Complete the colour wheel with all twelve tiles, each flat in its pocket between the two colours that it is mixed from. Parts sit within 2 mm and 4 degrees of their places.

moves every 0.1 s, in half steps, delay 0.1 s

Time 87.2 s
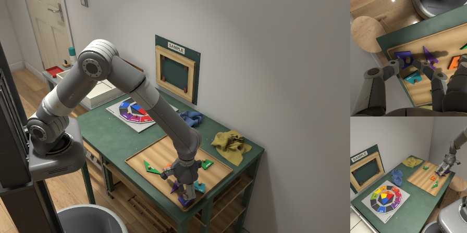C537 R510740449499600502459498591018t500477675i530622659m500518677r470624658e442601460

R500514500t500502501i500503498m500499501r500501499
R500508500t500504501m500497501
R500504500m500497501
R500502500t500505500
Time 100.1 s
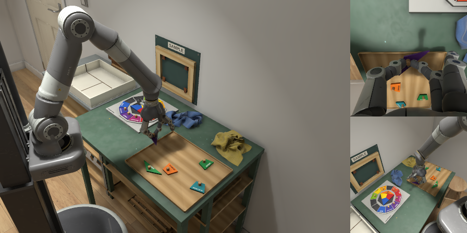C537 R471731537501600501568498573008t500482675i530603674m500514677r470595676e415588502

R446500609500456500500
R446500609502458501500
R446500609502460501500
R446500609502462501500
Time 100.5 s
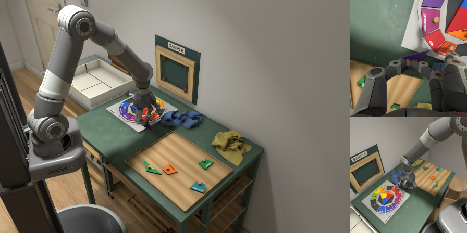C537 R460731561501600501540498591008t500482675i530602674m500514677r470595676e414591510

R446498609502464501500
R446500609502466501500
R450504605500468500500
R461514581500476500500
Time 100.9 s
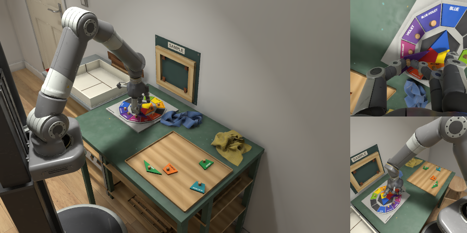C537 R448731586500600501514499599008t500482675i530602674m500514677r470595676e414596522

R474524552502486501500e496522538
R490524522503494499500e498514523
R498520505
R501514498
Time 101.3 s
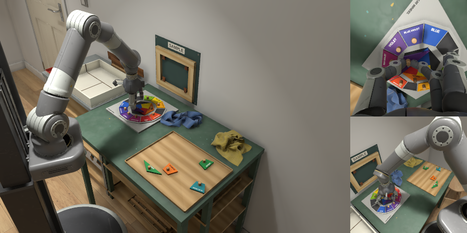C537 R443736596500600501504499600008t500482675i530602674m500514677r470595676e414600528

R501508498502500501500
hold
hold
hold
